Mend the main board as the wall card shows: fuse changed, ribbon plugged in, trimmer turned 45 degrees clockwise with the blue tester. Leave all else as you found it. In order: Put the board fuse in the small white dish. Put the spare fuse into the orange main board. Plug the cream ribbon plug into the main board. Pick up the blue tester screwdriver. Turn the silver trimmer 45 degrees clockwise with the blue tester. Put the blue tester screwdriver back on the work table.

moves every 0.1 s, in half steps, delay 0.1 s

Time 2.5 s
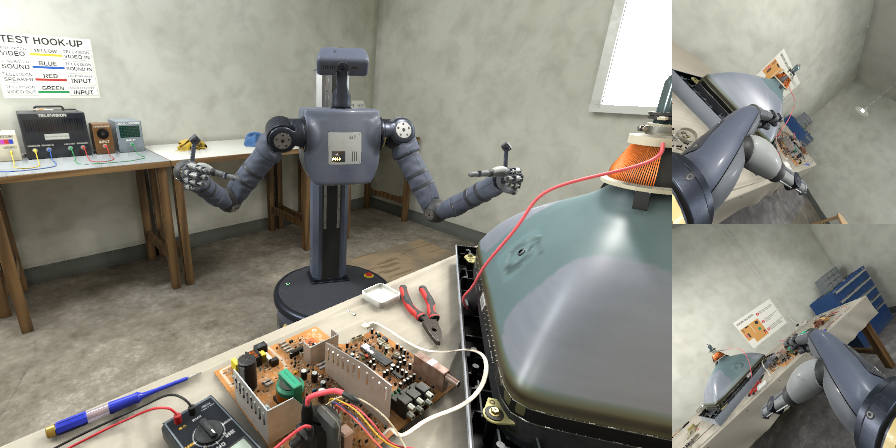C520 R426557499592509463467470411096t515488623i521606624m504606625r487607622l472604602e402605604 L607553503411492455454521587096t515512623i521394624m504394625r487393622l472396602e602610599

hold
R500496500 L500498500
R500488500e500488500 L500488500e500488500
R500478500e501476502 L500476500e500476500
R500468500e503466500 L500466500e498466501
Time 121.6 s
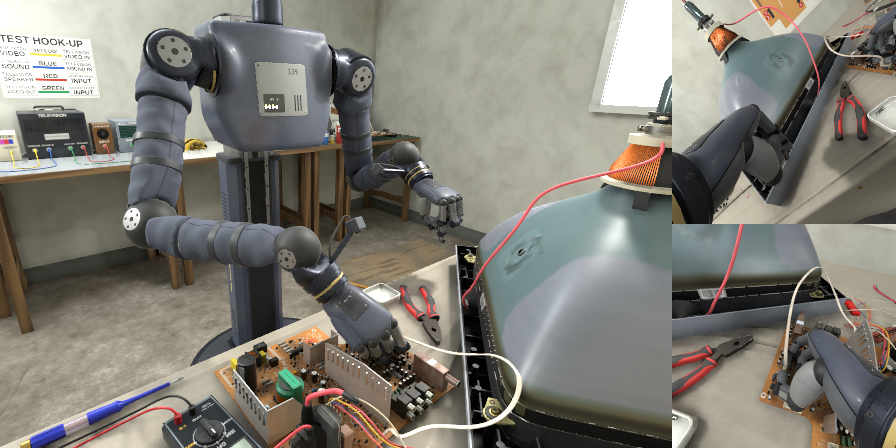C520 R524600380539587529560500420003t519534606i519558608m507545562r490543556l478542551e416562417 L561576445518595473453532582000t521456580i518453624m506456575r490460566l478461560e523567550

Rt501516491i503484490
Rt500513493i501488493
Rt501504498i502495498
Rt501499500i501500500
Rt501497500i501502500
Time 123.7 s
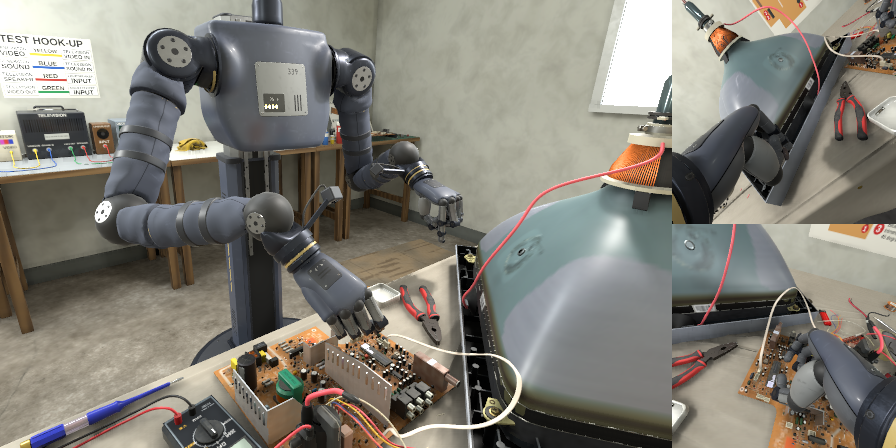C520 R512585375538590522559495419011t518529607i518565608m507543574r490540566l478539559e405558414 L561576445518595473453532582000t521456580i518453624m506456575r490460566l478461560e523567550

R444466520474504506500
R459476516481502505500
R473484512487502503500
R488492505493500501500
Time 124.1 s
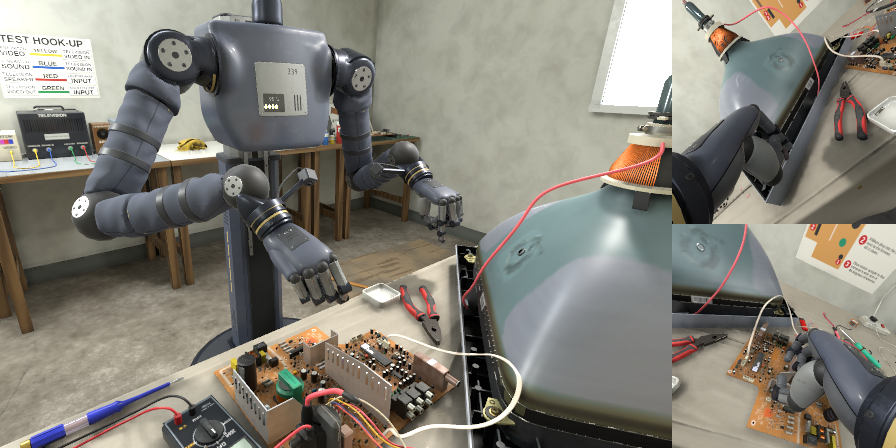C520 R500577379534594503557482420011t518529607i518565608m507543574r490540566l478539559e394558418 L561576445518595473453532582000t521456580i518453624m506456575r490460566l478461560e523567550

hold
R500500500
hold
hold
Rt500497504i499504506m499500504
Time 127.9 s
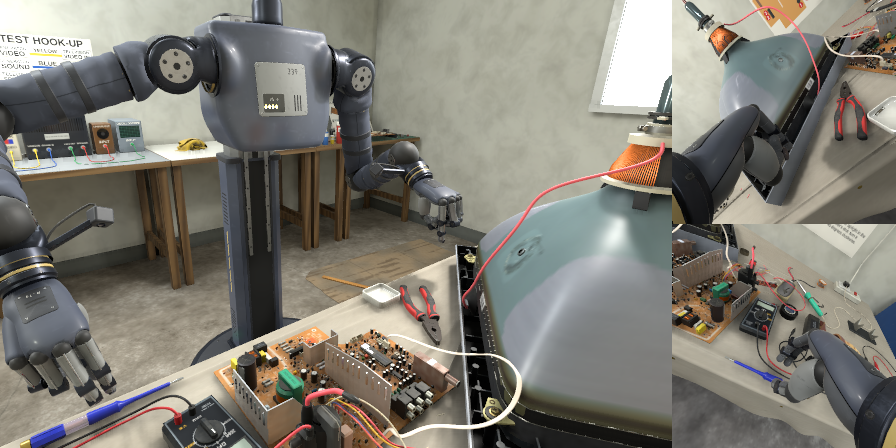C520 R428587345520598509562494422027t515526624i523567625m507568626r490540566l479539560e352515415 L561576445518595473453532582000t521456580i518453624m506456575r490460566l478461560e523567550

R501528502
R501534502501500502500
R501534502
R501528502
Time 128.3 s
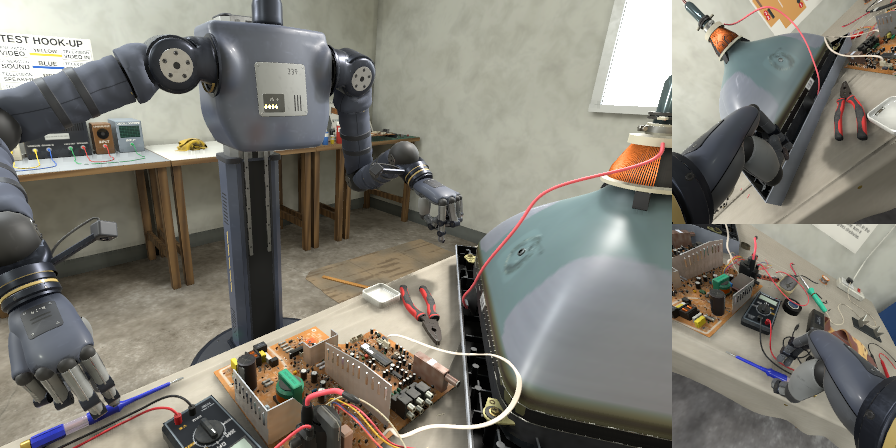C520 R428593346519598510562495422027t515526624i523567625m507568626r490540566l479539560e353520416 L561576445518595473453532582000t521456580i518453624m506456575r490460566l478461560e523567550

R500522500
R500520500
R500518500
R500512500
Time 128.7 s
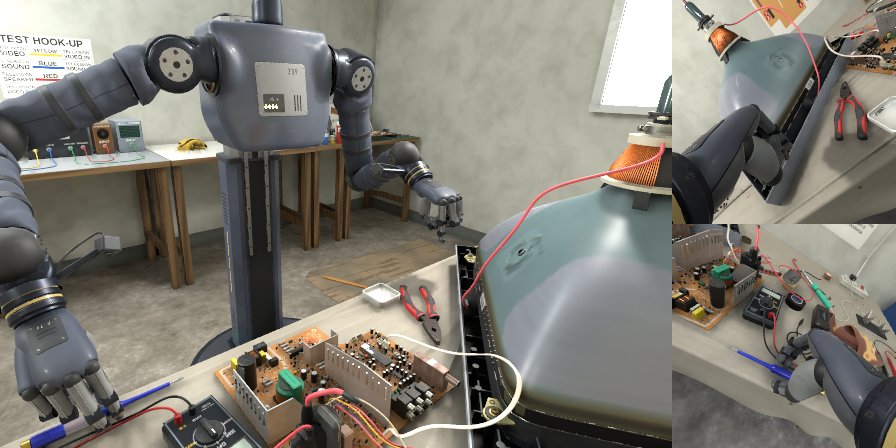C520 R428598346519598509562495422027t515526624i523567625m507568625r490540566l479539560e355524416 L561576445518595473453532582000t521456580i518453624m506456575r490460566l478461560e523567550

hold
Rm499501501
hold
Rt500505500i500496500m499497501
hold
Ri500496500m500496501
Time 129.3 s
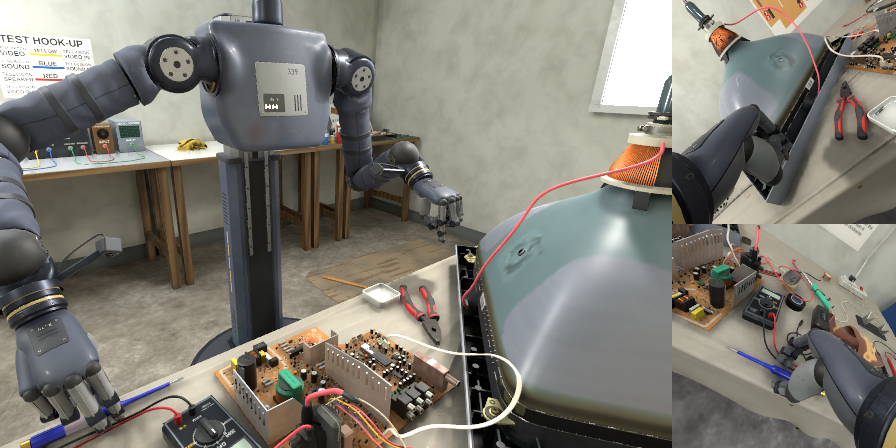C520 R428598345520598508562494422026t515526624i523567625m506567625r490540566l479539560e355525416 L561576445518595473453532582000t521456580i518453624m506456575r490460566l478461560e523567550

Rt500504500i500496500m500501500
Rt500504500i500496500
Rt500504500i500496500
Rt500502500i500499500m500502501
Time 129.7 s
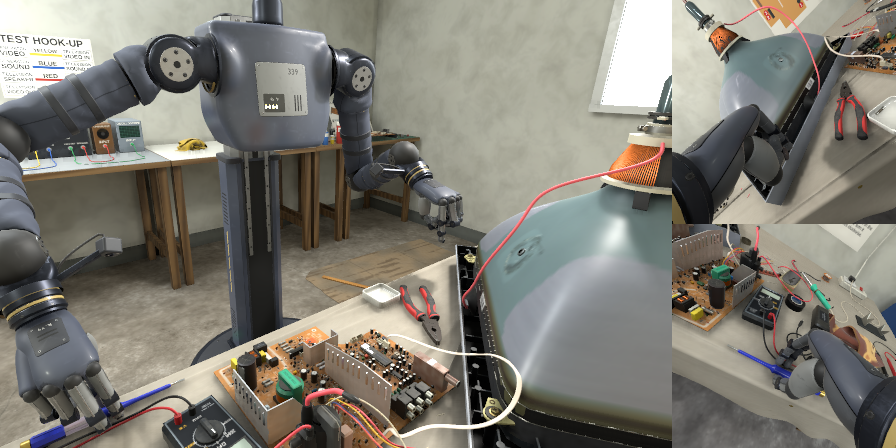C520 R429598345520598508562494422017t515532624i523561625m506566624r490540566l479539560e356525416 L561576445518595473453532582000t521456580i518453624m506456575r490460566l478461560e523567550

R497508503t500505498i500497499m500498500r500500499
Rt501511496i499494498m500495499r500500497l500500498
Rt501515495i499491497m499493498
Rr500500497l501500497
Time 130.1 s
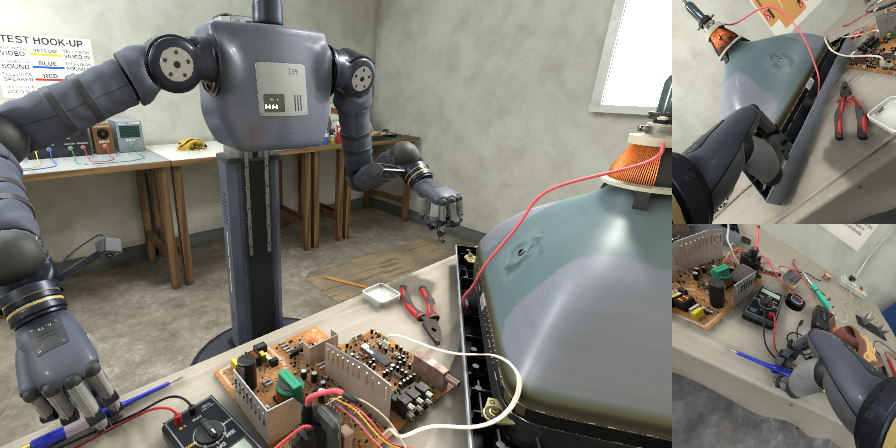C520 R428598345520598508562494422014t515535624i524561625m507566624r490540565l479539559e355525416 L561576445518595473453532582000t521456580i518453624m506456575r490460566l478461560e523567550

Rr500500497
Rl501501498
Rr500500497l500500498
Rl500500498
R495502504r500500497l500500498 L499500498
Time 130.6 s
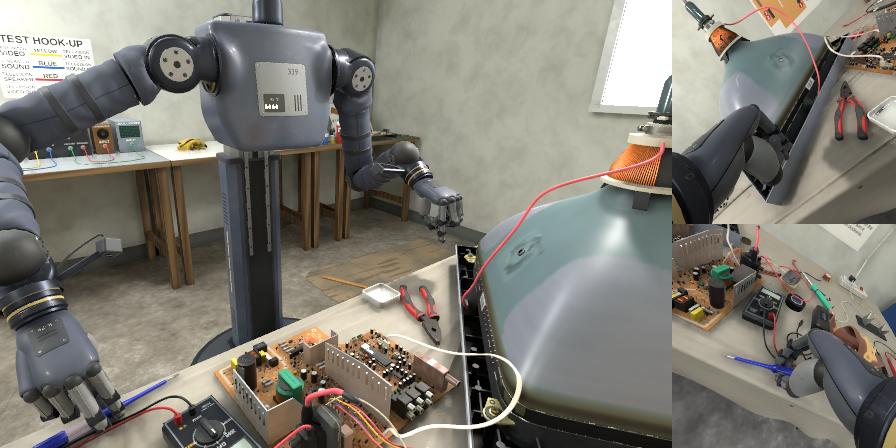C520 R429598345520598508562494422012t514537623i524561625m506566624r491540561l479540556e356525416 L561576445518595473453532582000t521456580i518453624m506456575r490460566l478461560e523567550

R498486504 L497500497499502498500
R502466506500500500500r499501497l500501498 L495500494497504500500
R511450507496498501500 L494500492496504501500
R522450511491492502500 L492498491494506499500
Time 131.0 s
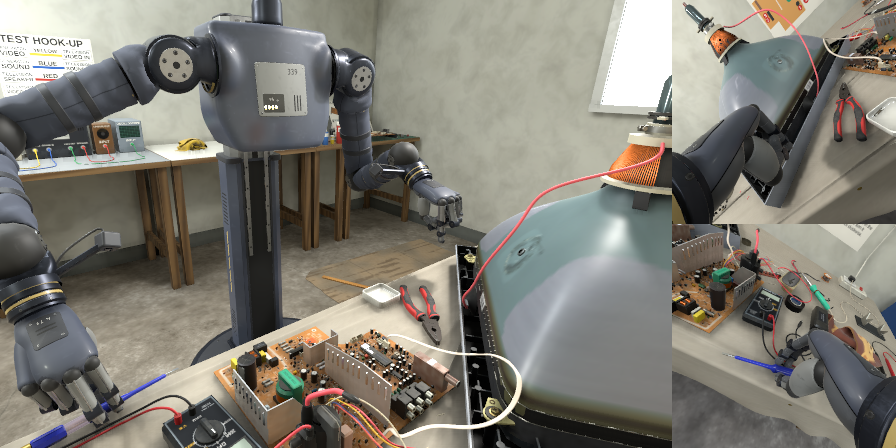C520 R428595346520598509562494422011t514537623i524561625m506565624r490540558l479540553e354522416 L560576444518594472454533582000t521456580i518453624m506456575r490460566l478461560e523567550

R537452513483486501500r500501499l500501498 L491500489494508499500
R549456519476482502500 L490500485493508498500
R558456522471480503500 L489500483493508498500
R559454524468478503500r500502499 L486500483492510499500
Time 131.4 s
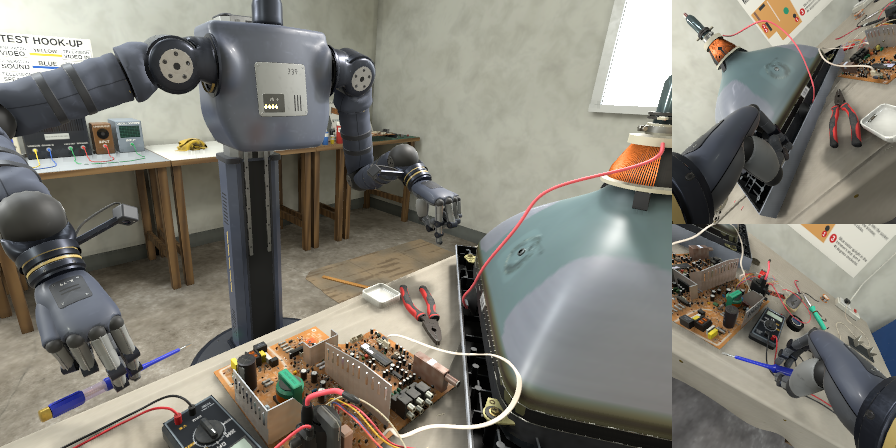C520 R436585349518598499569487429011t514536623i524561625m506565624r490542556l478542551e352516416 L559576441517593467459537583000t521456580i518453624m506456575r490460566l478461560e524567551

R559454524468478503500 L487498482490510498500
R559456524471478503500 L486498480490510498500
R559456521470478501500 L485498479490512498500
R558458522470478501500 L485500479490512498500
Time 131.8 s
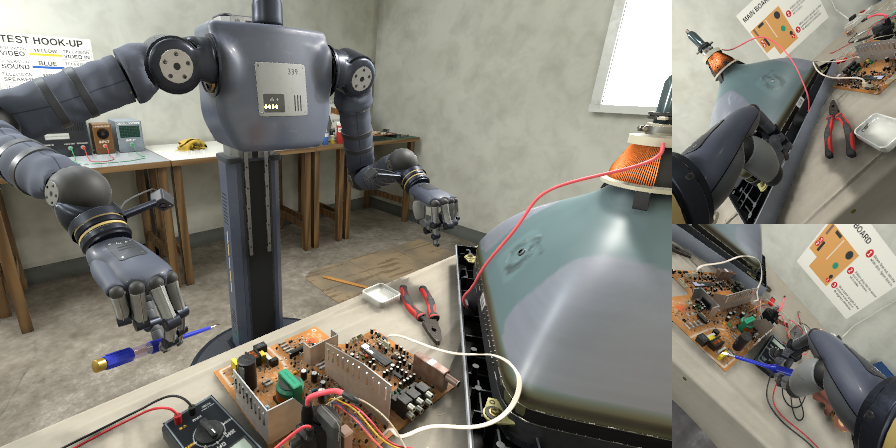C520 R448575353517596479580474446011t514536623i524561625m506565624r490543556l478542551e353520416 L556576437516590460465543583000t521456580i518453624m506456575r490460566l478461560e525567551

R559460524470478501500 L486500480490512498500
R559466524470478501500 L485498482489512499500
R556474524470480504500 L486498480489512499500
R555482525470480504500 L485500479492512499500
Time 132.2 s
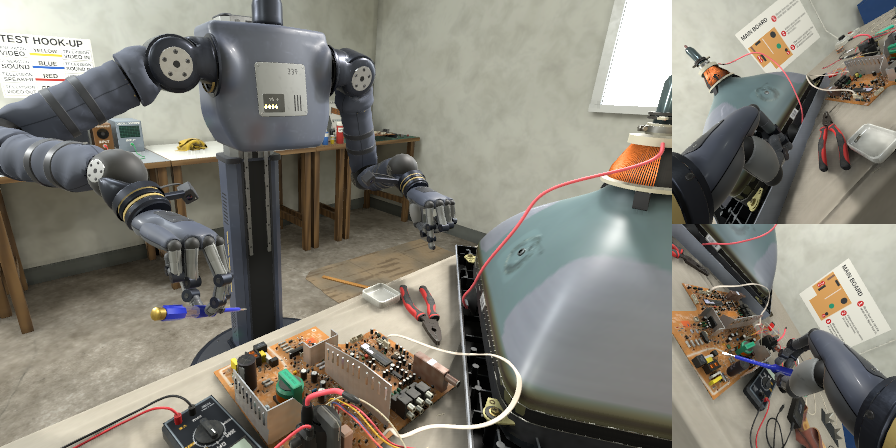C520 R461566357521590461588465466011t514536623i524561625m506565624r490543556l478542551e357527416 L552575432514587453473549583000t521456580i518453624m506456575r490460566l478461560e528566552

R556488526470478501500 L485500479492512499500
R556492526470478501500 L485498479490510498500
R553494526470478501500 L485498479490510498500
R553494526470478501500 L486500480490512498500
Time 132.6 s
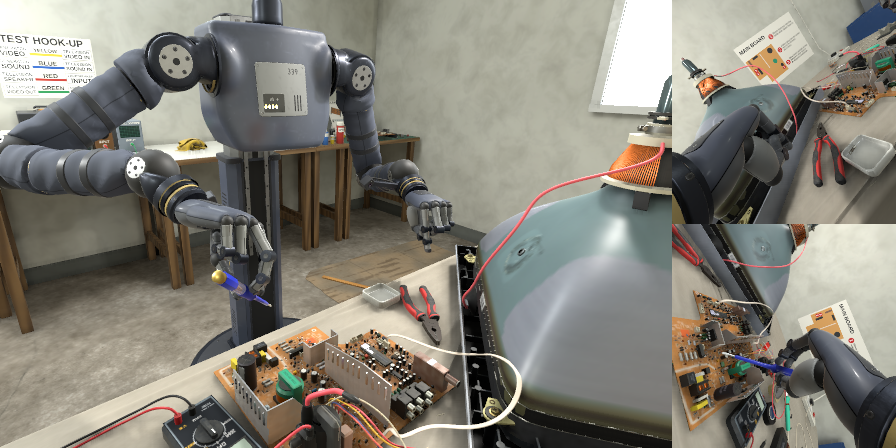C520 R473563362526580445592463489011t514536623i524561625m506565624r490543556l478542551e363535416 L549575427510583446481555581000t521456580i518453624m506456575r490460566l478461560e531566551

R555494525470478504500 L486500480489512499500
R555494525470478504500 L486500480489512499500
R555494525470478501500 L485498479490512498500
R552494525470478501500 L485500479490512498500
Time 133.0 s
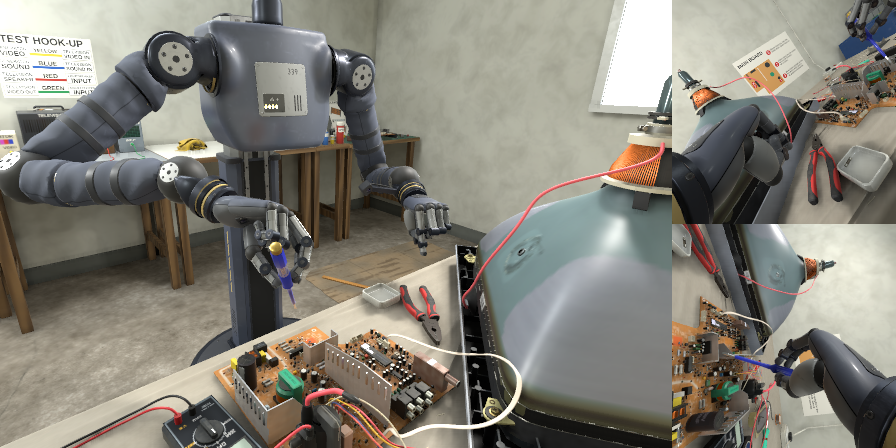C520 R485561367534567433593465512011t514536623i524561625m506564624r490543556l478542551e369541415 L546575422506579439489562578000t521456580i518453624m506456575r490460566l478461560e536565549

R552494525470478504500 L485498479490512498500
R553496523470478504500 L488500479492510499500
R555496522470478501500 L485502476492510499500
R555498522470478501500 L483508470492510499500
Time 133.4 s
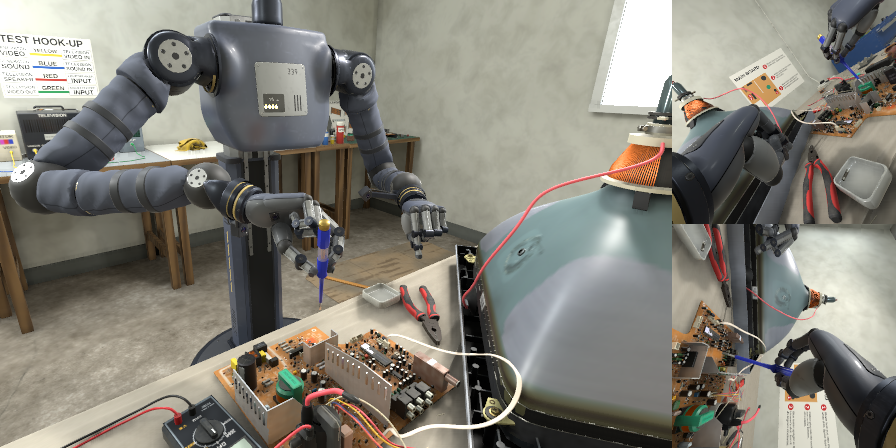C520 R497559372544551426590473534011t514536623i524561625m506564624r490543556l478542551e376544412 L543574418502574433496567574000t521456580i518453624m506456575r490460566l478461560e541564547

R557504518471478503500 L483512467493508498500
R560512513471478503500 L485514466494506499500
R565522506471478503500 L484516469
R564528502471480503500 L487516472
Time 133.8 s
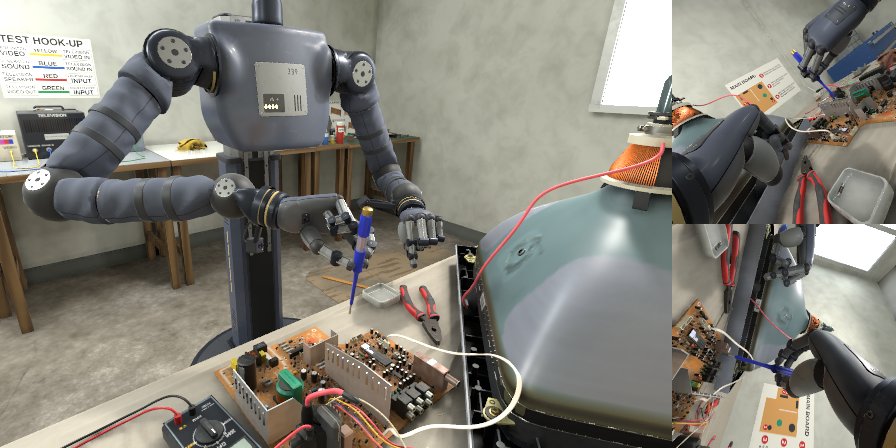C520 R510559376555535424583484553011t514536623i524561625m506564624r490543556l478542551e385546407 L539577411499571430501570571000t521456580i518453624m506456575r490460566l478461560e544564541

R555528501474482503500 L491516476
R545528501480484501500 L491514479
R531528500488490502500 L493510482
R518532500496496501500 L494508487
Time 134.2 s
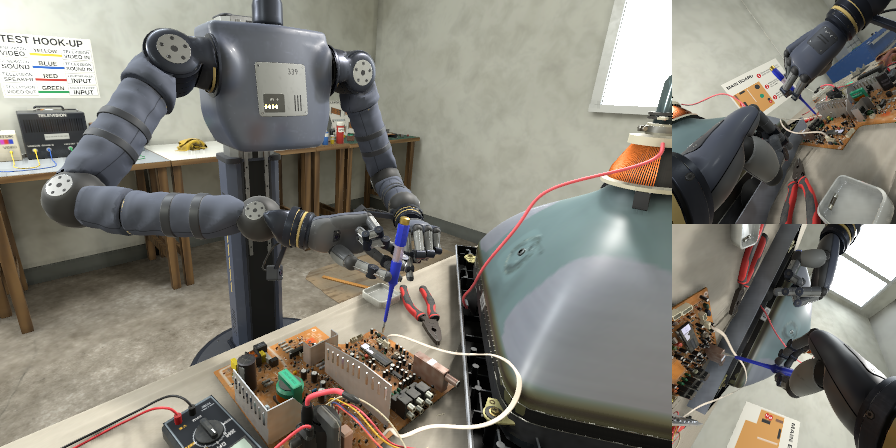C520 R522565376564522427575497566011t514536623i524561625m506564624r490543556l478542551e395546403 L537580405499571429501571571000t521456580i518453624m506456575r490460566l478461560e542566535

R511532501 L495508491
R505528503500498500500 L496506493
R503514503
hold
